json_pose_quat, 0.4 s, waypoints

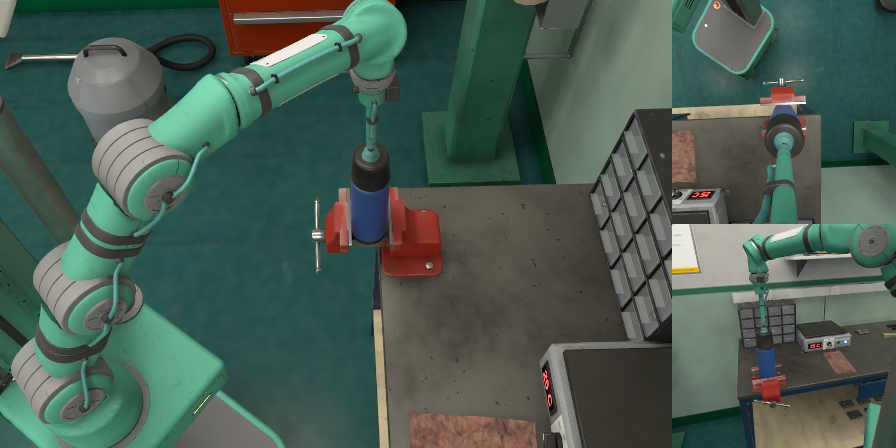R 212 611 320, 1 1 -100, -69 72 0, 0. Camera 618 -16 1297, -33 41 -85, 81 59 -2
{"arm": {"position": [0.212, 0.611, 0.320], "rotation": [0.004, -0.375, 0.927, 0.004], "gripper": 0.000}}

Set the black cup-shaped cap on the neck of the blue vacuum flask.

{"arm": {"position": [0.211, 0.611, 0.301], "rotation": [-0.002, -0.058, 0.998, 0.001]}}
